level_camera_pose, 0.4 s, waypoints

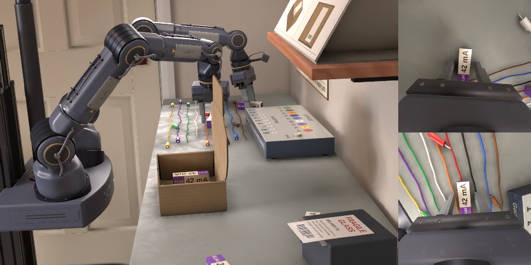R 20 462 1859, 3 98 20, 98 0 -17, 48. L 154 463 2049, 19 98 -8, -36 0 -93, 50. Base. Camera 483, -1 26 96, 100 5 0
R505616715503598520598500483048 L538616762519598492464500407050 B500500500

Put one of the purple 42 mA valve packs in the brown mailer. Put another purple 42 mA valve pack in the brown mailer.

R505616715503598520598501483042 L539616762519598493464500407044
